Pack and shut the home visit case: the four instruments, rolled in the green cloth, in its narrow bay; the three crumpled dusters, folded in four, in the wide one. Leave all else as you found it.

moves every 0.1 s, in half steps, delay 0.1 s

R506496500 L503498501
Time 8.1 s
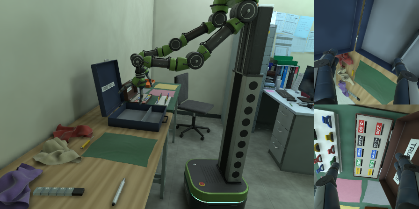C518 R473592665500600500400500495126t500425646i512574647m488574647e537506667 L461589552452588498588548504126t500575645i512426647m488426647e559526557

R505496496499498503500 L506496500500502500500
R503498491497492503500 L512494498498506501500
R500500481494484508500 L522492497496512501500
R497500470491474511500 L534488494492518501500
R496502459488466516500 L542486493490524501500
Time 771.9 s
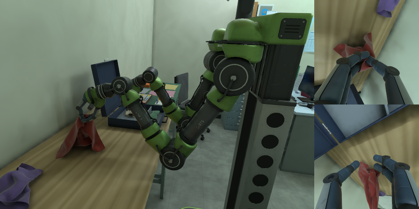C518 R459592517465593492581526448031t500475645i512524646m488524647e547611515 L425583449450586513413451492000t500506645i512498646m488498647e523608423

R515500500492502507500 L539432504
R514500498492500507500 L537436503499500504500
R512500498493500504500 L532442502499500504500
R510500499495500504500 L526458502
R508500499 L519470500
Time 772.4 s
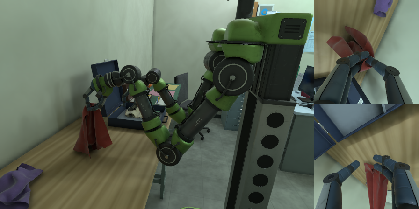C518 R462592517461591487580526446031t500475645i512524646m488524647e551613516 L432570450447584513415448492000t500505645i512498646m488498647e520605427

hold
R504500499498500501500 L506490500
hold
hold
hold
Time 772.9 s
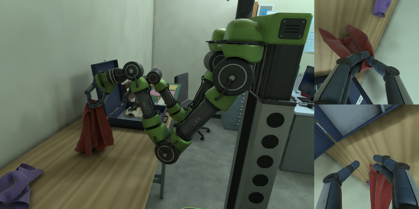C518 R462593517461591485580526445031t500475645i512524646m488524647e553613517 L434567450447584513415447492000t500505645i512498646m488498647e518604428

hold
hold
hold
hold
hold
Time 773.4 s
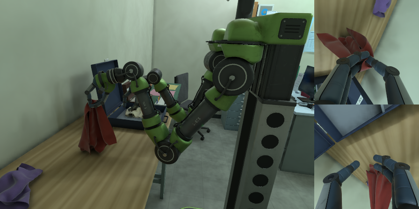C518 R462593517461591485580526445031t500475645i512524646m488524647e553613517 L434567450447584513415447492000t500505645i512498646m488498647e518604428

hold
hold
hold
hold
hold
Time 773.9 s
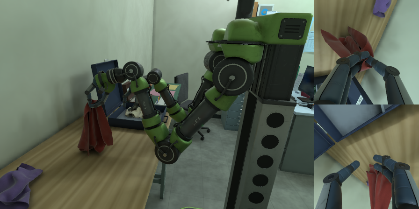C518 R462593517461591485580526445031t500475645i512524646m488524647e553613517 L434567450447584513415447492000t500505645i512498646m488498647e518604428

hold
hold
hold
hold
hold
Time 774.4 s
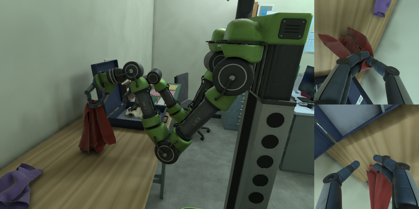C518 R462593517461591485580526445031t500475645i512524646m488524647e553613517 L434567450447584513415447492000t500505645i512498646m488498647e518604428

hold
hold
hold
hold
hold
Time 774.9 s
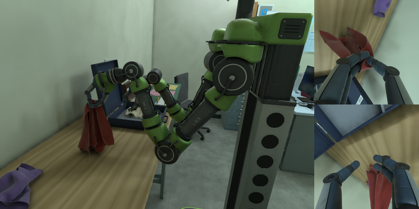C518 R462593517461591485580526445031t500475645i512524646m488524647e553613517 L434567450447584513415447492000t500505645i512498646m488498647e518604428

hold
hold
hold
hold
hold
hold
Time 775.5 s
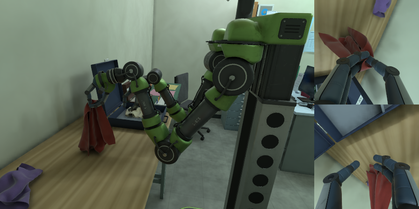C518 R462593517461591485580526445031t500475645i512524646m488524647e553613517 L434567450447584513415447492000t500505645i512498646m488498647e518604428

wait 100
L502500499
hold
Re506494500 Le508498498
R502500499
Re517486501 Le517490493
Re521482502 Le522488491
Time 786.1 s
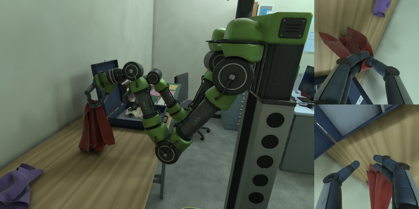C518 R462593517461591485580526445031t500475645i512524646m488524647e553613517 L433567450447584513415447492000t500505645i512498646m488498647e519604428

Re528476502 Le526484490
Re530472501 Le530482488
Re532470500 Le532480488
Re534466502 L502500499e533476485
Re536462501 Le537474484
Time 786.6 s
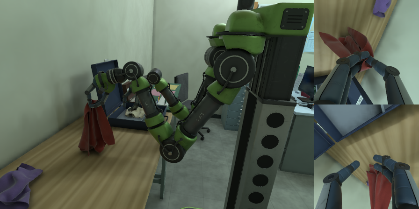C518 R462593517461591485580526445031t500475645i512524646m488524647e560607517 L433567450447584513415447492000t500505645i512498646m488498647e525600425

Re538458501 Le539470483
Re540454502 Le541466483
Re540452502 Le541462485
Re540450502 Le541462483
Re538450501 Le541460483
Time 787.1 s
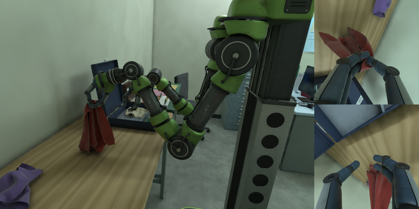C518 R462593517461591485580526445031t500475645i512524646m488524647e566600517 L433567450447584513415447492000t500505645i512498646m488498647e531594422

Re536448501 Le539458483
R502500499e534446502 Le539456483
Re532446500 Le539454483
Re530446501 L502498499501500502500e537454484
Re528446502 Le535454485
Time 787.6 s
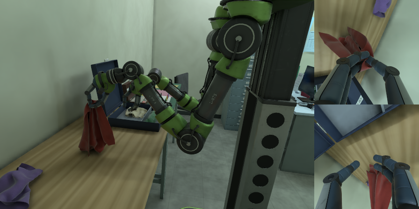C518 R462593517461591485580526445031t500475645i512524646m488524647e573589517 L433568450447584513415447492000t500505645i512498646m488498647e539586419

Re525446500 Le532454488
Re523446501 Le530452488
Re521446502 Le528452489
Re521446500 Le528450489
Re519444500 Le526450490
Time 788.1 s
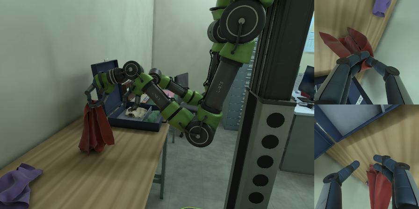C518 R462593517461591485580526445031t500475645i512524646m488524647e579578518 L433568450446584513416447492000t500505645i512498646m488498647e546576416

Re517444501 Le524448490
R502498499e515446500 Le522450491
Re513454500 Le518456492
Re508462499 L504498499e515464493
R502496499e506470500 Le510470497
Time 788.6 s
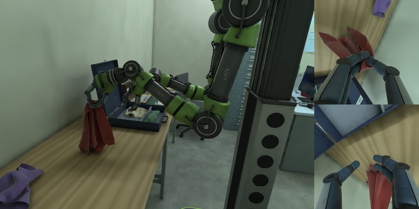C518 R462593517461591485580526445031t500475645i512524646m488524647e582567518 L433568450446583513416447492000t500505645i512498646m488498647e551566414

Re504474501 Le508476498
hold
Re502484499 Le504484499
hold
hold
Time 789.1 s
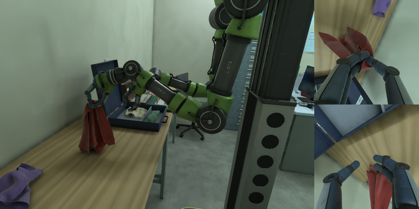C518 R462593517461591485580526445031t500475645i512524646m488524647e583563518 L434568450446583513416447492000t500505645i512498646m488498647e553562413

hold
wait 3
R504498492498502501500t500494500i500506500m500506500
R507498483494506502500
R514500464489512504500
R518502446485516505500
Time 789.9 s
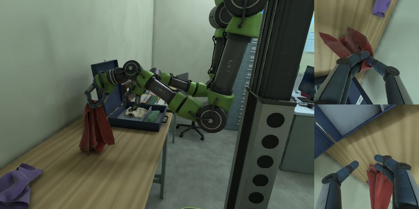C518 R462593516460591485579525444039t500471645i512527647m488527647e584562518 L434568450446583513416447492000t500505645i512498646m488498647e553561413

R525504427479522507500
R528504416475524508500
R530506409472528511500
R529506405473528513500
R529506405473530515500
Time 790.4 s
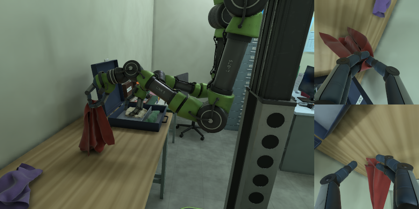C518 R467594502454586479569520430043t500469645i512530647m488530647e588561519 L434568450446583513416447492000t500505645i512498646m488498647e553561413

R529506405473530515500
R525508408474530517500
R520510412476530516500
R509514417480528515500
R500516422481526514500
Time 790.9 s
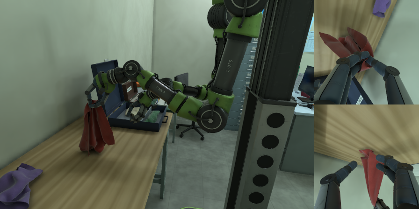C518 R471595483440576476551513415043t500469645i512530647m488530647e590561522 L434568450446583513416447492000t500505645i512498646m488498647e553561413

R493518427485526513500
R490520430485524513500
R489522432487524512500
R487522433487524512500
R487520433488524514500
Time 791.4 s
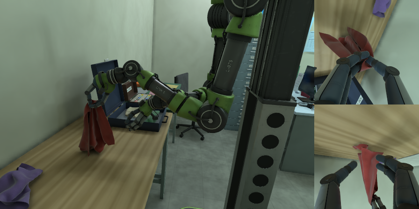C518 R469599467428566480531506405043t500469645i512530647m488530647e580562516 L433568450446583513416447492000t500505645i512498646m488498647e553561413

R487520433490524514500
R489518438490524514500
R491516446491520511500
R493512458492516509500
R495508472495510506500
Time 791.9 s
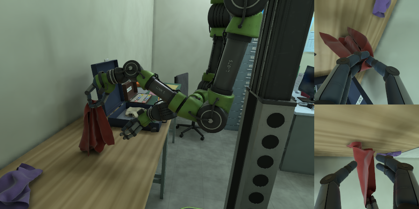C518 R467603455420558488516502401043t500469645i512530647m488530647e572561508 L434568450446583513416447492000t500505645i512498646m488498647e553561413

R499504484
hold
hold
hold
hold
hold
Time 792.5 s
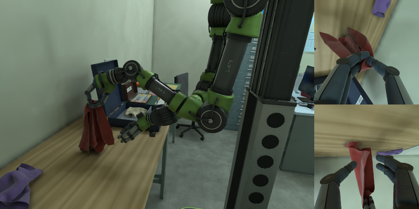C518 R466604451418556490512500401043t500469645i512530647m488530647e570560504 L434568450446583513416447492000t500505645i512498646m488498647e553561413

hold
R501500504
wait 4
R498502501
R490506501
R481512500
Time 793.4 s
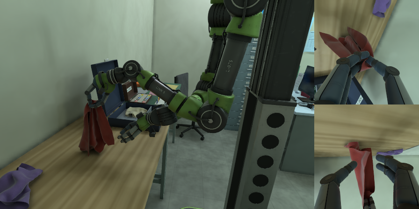C518 R465605452418556490512500401043t500469645i512530647m488530647e570560504 L434568450446583513416447492000t500505645i512498646m488498647e553561413

R473516500
R468518500
R466520500
R466522500
R467520502
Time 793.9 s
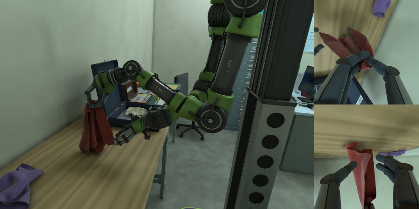C518 R459608452418556490512500401043t500469645i512530647m488530647e566559501 L433568450446583513416447492000t500505645i512498646m488498647e553561413

R471518501
R477512501
hold
R496502501
R501500502
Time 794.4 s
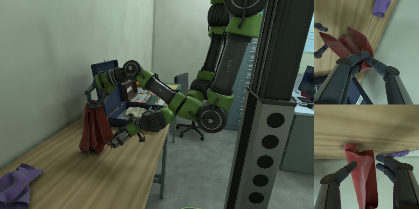C518 R454611452418556490512500401043t500469645i512530647m488530647e562557498 L433568450446583513416447492000t500505645i512498646m488498647e553561413

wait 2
Rt500505500i500495500m500495500
hold
Rt500505500i500495500m500495500
Rt500505500i500495500m500495500
Rt500505500i500495500m500495500
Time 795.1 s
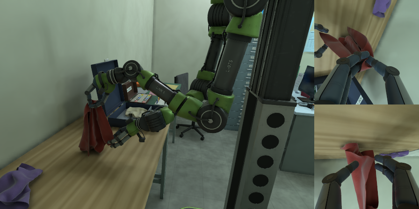C518 R454612452418556490512500401035t500474645i512525647m488525647e561557498 L434568450446583513416447492000t500505645i512498646m488498647e553561413

Rt500505500i500495500m500495500
Rt500505500i500495500m500495500
Rt500505500i500495500m500495500
Rt500505500i500495500m500495500
Rt500505500i500495500m500495500
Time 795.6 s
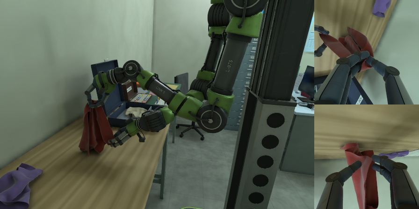C518 R454612452418556490512500401021t500481645i512519647m488519647e561557498 L434568450446583513416447492000t500505645i512498646m488498647e553561413

Rt500505500i500495500m500495500
Rt500505500i500495500m500495500
Rt500505500i500495500m500495500
Rt500505500i500495500m500494500
Rt500505500i500495500m500494500
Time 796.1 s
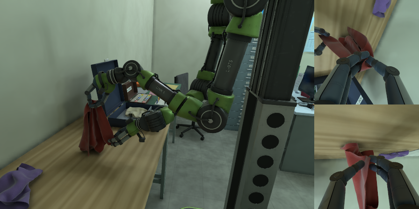C518 R454612452418556490512500401005t500489645i512511647m488511647e562557498 L434568450446583513416447492000t500505645i512498646m488498647e553561413

Rt500505500i500495500m500494500
Rt500505500i500495500m500494500
Rt500505500i500495500m500494500
Rt500506500i500494500m500494499
Rt500503499i500498499m500496498
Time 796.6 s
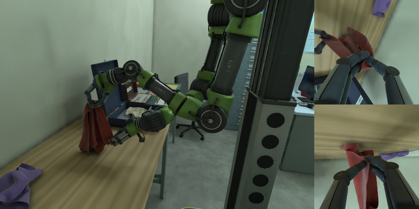C518 R454612452418556490512500401000t500493646i512506647m488506648e561557498 L434568450446583513416447492000t500505645i512498646m488498647e553561413

Rt500515493i500489495m500487494
Rt500526484i500479489m500477488
Rt500533477i500473484m500471483
Ri500475485m500473484
Rt500530479
hold
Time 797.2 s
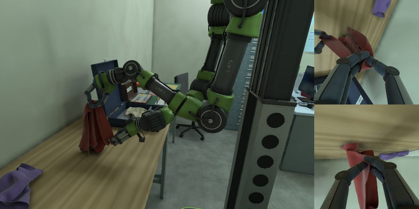C518 R454612452418556490512500401000t500497645i512502646m488503647e562557498 L434568450446583513416447492000t500505645i512498646m488498647e553561413

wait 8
R504494505501498497500 L506496500
R506490513503496495500 L510494497499500498500
R508482525505490488500 L518490492499502496500
R512476538507484483500 L525488488500502494500
R515468548509478476500 L534486483500502494500
R518462555512474473500 L538484482499502492500
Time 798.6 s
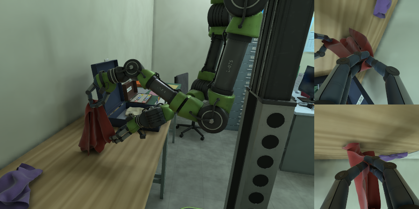C518 R455610455422561488516502401000t500497645i512502646m488503647e564559501 L435567449448584513415448492000t500505645i512498646m488498647e554561413

R519456555514472470500t500529480 L542486480499502492500
R521454552516470472500i500477487 L540488481499504492500
R521454548518470471500 L539490483501504491500
R523454545521470472500 L539490485499504492500
R524454543523472472500 L538490486500504494500
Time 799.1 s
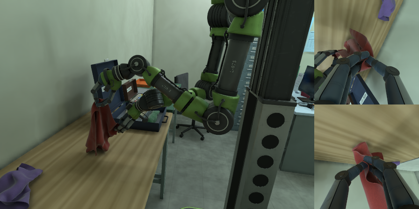C518 R459602465438576481535506407000t500497645i512502646m488503647e570561509 L443564445453587514412453494000t500505645i512498646m488498647e558561411

R524454543525472473500 L538490488500504494500
R523456541525472473500 L538492488500504494500
R523456541528472474500 L538492488499504492500
R524454536528474476500 L536492489499504492500
R524452534529474478500 L535492491501504491500
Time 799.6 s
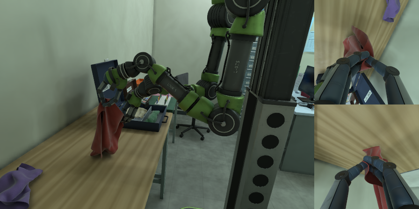C518 R464593474458589485555512417000t500497645i512501646m488503647e570561511 L450563442457589515410457496000t500505645i512498646m488498647e562562409

R522450531531472478500 L533494492502504493500
R522450529531472480500 L532494494500504494500
R523448526532472481500 L530494495500504494500
R523450526532474483500 L530494495499504492500
R523448526533474485500 L530494497
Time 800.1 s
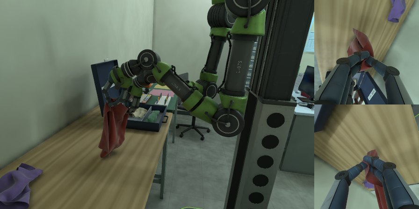C518 R468584480473596498572518432000t500497645i512501645m488503647e567560510 L457562441462591517407462499000t500505645i512498646m488498647e565562408

R522448524536474487500 L530496497499502492500
R524448522536472489500 L530496497500502494500
R523446520537472490500 L530496497500504494500
R523444520536472493500 L530496495500504494500
R521442519534474494500 L528496495
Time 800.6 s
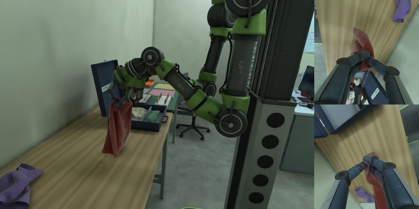C518 R473574485481597517584525453000t500497645i512500645m488503647e566560508 L463561440467593517406467500000t500505645i512498646m488498647e567562408

R519444515532476496500 L526498496499502496500
R517450514529478497500 L525500498
R514462510523482499500 L518500498499502498500
R511474507516486499500 L515498500
R506484505
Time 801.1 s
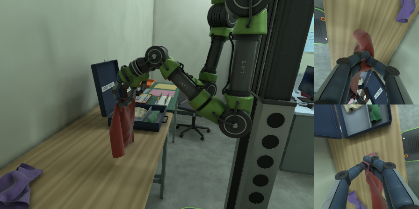C518 R476562489479591535592531475000t500497645i512500645m488503647e566560507 L468561439470594518405469502000t500505645i512498646m488498647e570561407

hold
hold
hold
hold
hold
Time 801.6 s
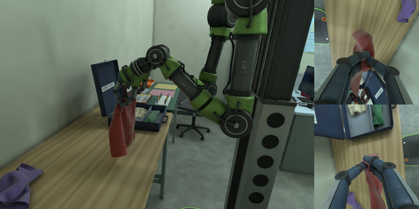C518 R476561489478590537592531478000t500497645i512500645m488503647e566560507 L468561439470594518405469502000t500505645i512498646m488498647e570561407

hold
hold
hold
hold
hold
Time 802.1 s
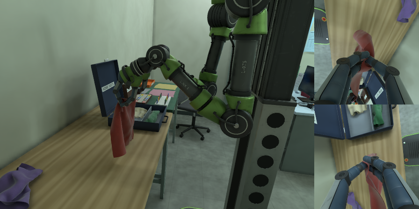C518 R477561489478590537592531478000t500497645i512500645m488503647e566560507 L468561439470594518405469502000t500505645i512498646m488498647e570561407

hold
hold
hold
hold
hold
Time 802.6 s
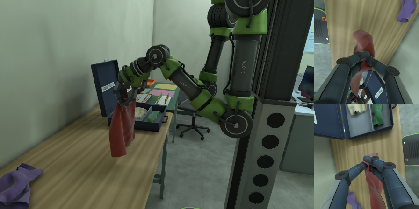C518 R477561489478590537592531478000t500497645i512500645m488503647e566560507 L468561439470594518405469502000t500505645i512498646m488498647e570561407

hold
hold
hold
hold
hold
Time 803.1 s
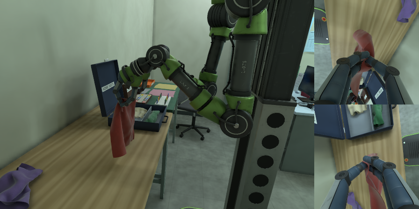C518 R477561489478590537592531478000t500497645i512500645m488503647e566560507 L468561439470594518405469502000t500505645i512498646m488498647e570561407

hold
hold
hold
hold
hold
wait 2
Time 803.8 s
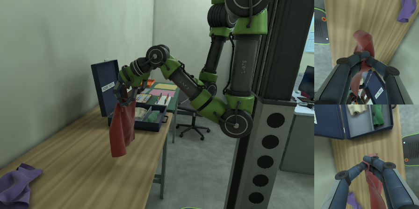C518 R477561489478590537592531478000t500497645i512500645m488503647e566560507 L468561439470594518405469502000t500505645i512498646m488498647e570561407

hold
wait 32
R509500501 L509500501
R518502505501500497500 L517500501499500498500
R534504508501500496500 L534504500501500496500
R548506512500500494500 L546506500500500494500
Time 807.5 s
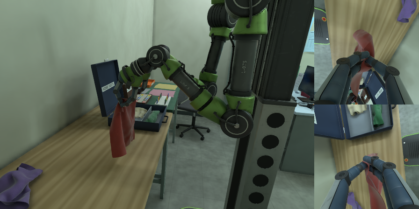C518 R477561489479590537592531478000t500497645i512500645m488503647e567560507 L469561439470594518405469502000t500505645i512498646m488498647e571561406

R559512515498500492500 L557510501499500492500
R564518517497500490500 L559516502499500492500
R552528517496500489500 L549528503501500489500
R533540517498500488500 L531540505500500487500
R504550513498500488500 L502552506500500487500
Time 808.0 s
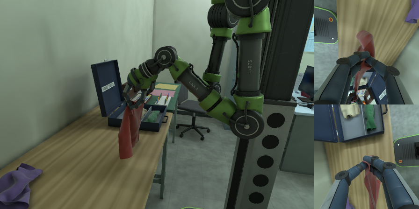C518 R489565492484592536594525477000t500497645i512500645m488503647e575561513 L480564439476595518403475502000t500505645i512498646m488498647e579560403

R478560511498500488500 L479560507498500488500
R459562509496500489500 L458562507501500489500
R447562511497500490500 L448562508499500490500
R442558510497500490500 L442558508499500492500
R440556511498500492500 L440556511499500492500
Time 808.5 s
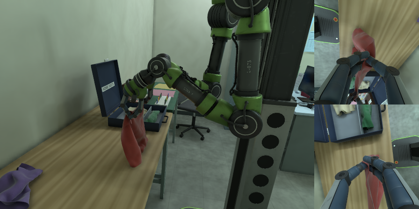C518 R483577495492594534596517477000t500497645i512500645m488503647e572561512 L474577441484597517401484502000t500505645i512498646m488498647e574561405

R438554511498500494500 L438554509500500494500
R438554511499500496500 L438552511501500496500
R437552512499500496500 L437552512501500496500
R437550512 L437550512i500522487
R435550512499498498500 L434550510499500496500
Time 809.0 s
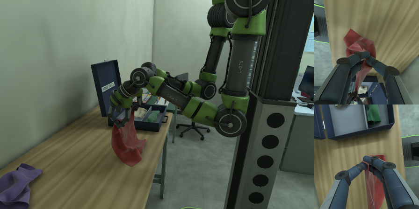C518 R471587497496594534596512476000t500497645i512500645m488503647e565560510 L462587443488598518401488502000t500505645i512498646m488498647e565562408

R435548512499498498500 L434548510499500498500
R435548512 L434548510
R433546513 L434546510
R433546513 L432546511
R433546513 L434544510
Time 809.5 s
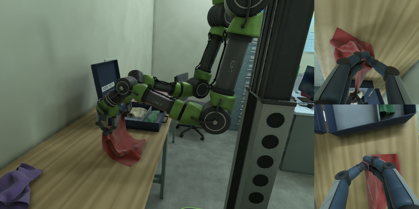C518 R458597499498594533597510477000t500497645i512500645m488503647e556558508 L449597445491598517401490502000t500505645i512498646m488498647e553561412

R438542511 L438542511
R447536511 L446536509
R461528508 L458526507
R473518507 L472518505
R487510504 L486508502
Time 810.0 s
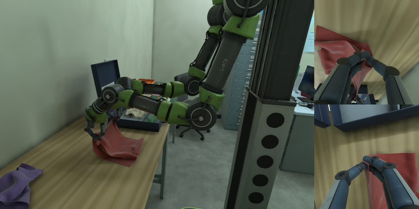C518 R445606501498594533597510477000t500497645i512500645m488503647e546554506 L436606447491598517401490502000t500505645i512498646m488498647e543559414

R494504502 L496502501500500500500
hold
hold
hold
hold
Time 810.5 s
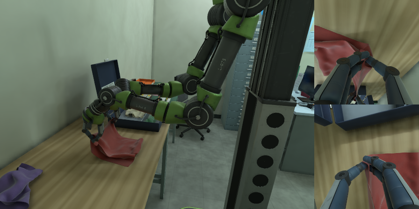C518 R443607501498594533597510477000t500497645i512500645m488503647e544553506 L434607447490598517401490502000t500505645i512498646m488498647e541559415

hold
hold
hold
hold
R503498501
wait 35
R499502503 L496502501501500502500
R493506504 L492506502
R483514507499500503500 L483514507501500504500
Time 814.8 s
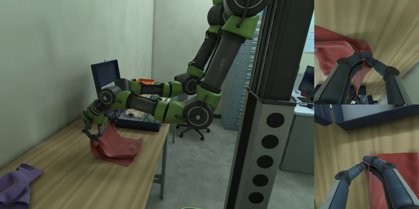C518 R443607501498594533597511477000t500497645i512500645m488503647e544553506 L434607447490598517401490502000t500505645i512498646m488498647e541559415

R473522508499500504500 L474522510499500504500
R464530511500500506500 L464530513500500506500
R459534515502500508500 L459534515500500506500
R455536516502500508500 L455536516501500508500
R455538518502500508500 L455538516501500508500
